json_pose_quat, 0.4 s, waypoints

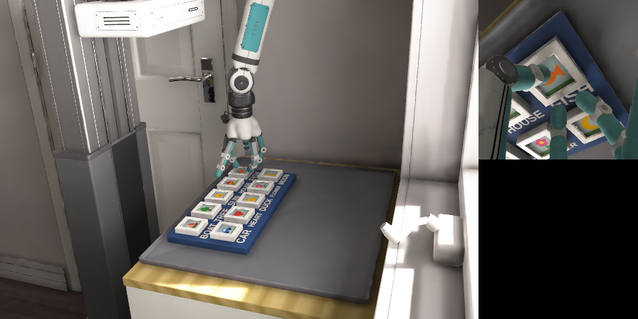R 298 119 57, 0 0 -100, 100 0 0, 36, tips 0 -26 146, 111 -36 131, 16 21 147, -15 21 147, -113 -36 129. Camera 790 -1119 612, -35 86 -37, 93 36 -6
{"arm": {"position": [0.298, 0.119, 0.057], "rotation": [0.000, -0.709, -0.705, 0.001], "gripper": 0.036, "thumb": [0.000, -0.026, 0.146], "index": [0.111, -0.036, 0.131], "middle": [0.016, 0.021, 0.147], "ring": [-0.015, 0.021, 0.147], "little": [-0.113, -0.036, 0.129]}}

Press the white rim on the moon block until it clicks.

{"arm": {"position": [0.363, 0.117, 0.057], "rotation": [0.002, -0.711, -0.703, 0.002], "gripper": 0.038, "thumb": [0.000, -0.026, 0.145], "index": [0.112, -0.036, 0.130], "middle": [0.015, 0.021, 0.147], "ring": [-0.016, 0.022, 0.147], "little": [-0.112, -0.036, 0.130]}}
